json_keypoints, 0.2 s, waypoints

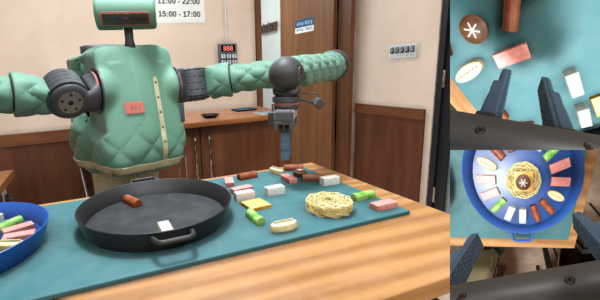R 535 -569 291, 0 0 -100, 0 -100 0, 110. L 674 159 93, 0 -1 -100, 62 -78 0, 34. Base. Camera 1332 -498 313, -80 56 -22, 58 81 -5
{"right": {"points": [535.0, -569.1, 410.7, 534.8, -504.0, 290.8, 534.8, -634.0, 290.7]}, "left": {"points": [674.9, 160.2, 212.8, 691.2, 138.1, 92.9, 657.4, 180.4, 92.7]}, "base": [0.0, 0.0, 0.000]}

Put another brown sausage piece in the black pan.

{"right": {"points": [534.8, -569.4, 410.7, 534.7, -504.4, 290.7, 534.7, -634.4, 290.8]}, "left": {"points": [695.8, 219.4, 186.6, 714.2, 199.1, 66.7, 677.8, 239.3, 66.5]}, "base": [-0.4, -0.2, 0.000]}
